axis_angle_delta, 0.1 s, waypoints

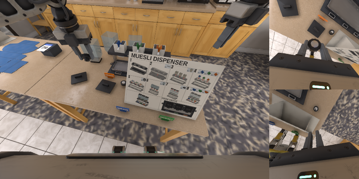R 460 -330 1111, 0 0 -100, 44 -90 0, 12. L 482 224 1041, 7 -2 -100, 7 -100 3, 40. Base. Head 0 54. Camera 113 0 1292, 58 0 -81, 0 -100 0

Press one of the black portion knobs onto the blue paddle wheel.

right position: 0.0 0.0 0.0; rotation: -0.51 -0.34 0.79 0.6
left position: 0.4 -0.2 -0.3; rotation: 0.07 -0.15 -0.99 5.7; gripper: 3.0
base: 0.0 0.0 0.0
